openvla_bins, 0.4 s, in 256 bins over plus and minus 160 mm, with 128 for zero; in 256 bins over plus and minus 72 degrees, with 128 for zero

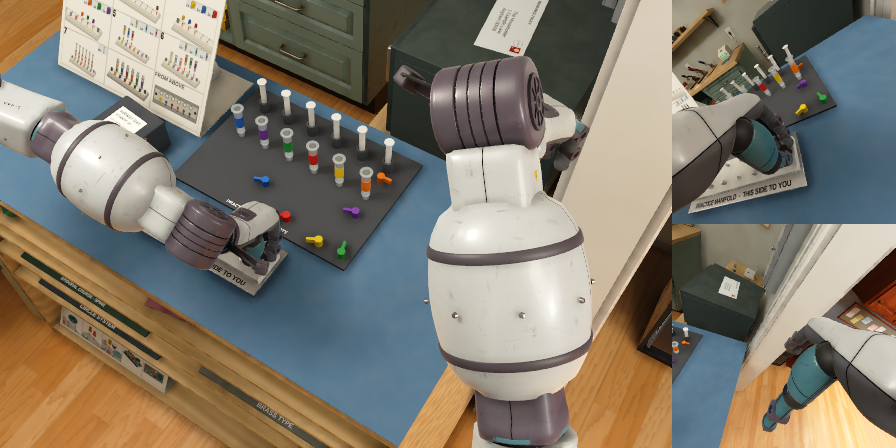R 211 -50 881, 2 57 82, 76 -54 36, 119, tips 21 -14 152, 30 130 154, 6 130 155. L -135 60 1345, 2 57 82, -39 76 -52, 7, tips 21 -44 153, 34 -70 155, 9 -71 154. Base. Camera 1189, -2 -57 -82

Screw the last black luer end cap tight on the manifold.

128 128 128 128 128 128 255 128 128 128 128 128 128 128 128 128 128 128 128 128 141 148 0 128 125 127 128 129 128 128 129 128 128 128 128
